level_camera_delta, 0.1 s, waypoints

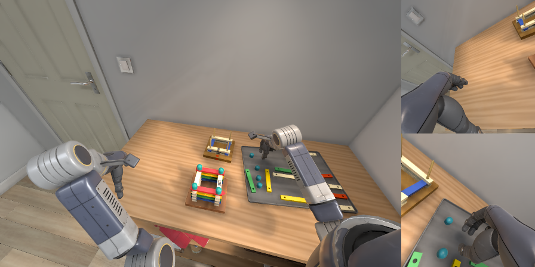R 298 538 500, 0 100 0, 24 0 97, 23, tips 15 28 125, 24 66 125, 6 66 125, -10 40 66, -21 39 60. L -243 422 289, 0 100 0, 13 0 -99, 96, tips 15 12 123, 21 -106 124, 4 -106 125, -13 -107 122, -28 -104 102. Base. Camera 626, 0 64 77, 100 0 0

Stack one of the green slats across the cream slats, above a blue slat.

R583532471500502501499t500500500i500500500m501500500r500500500l500500500 L500500500 B500499500
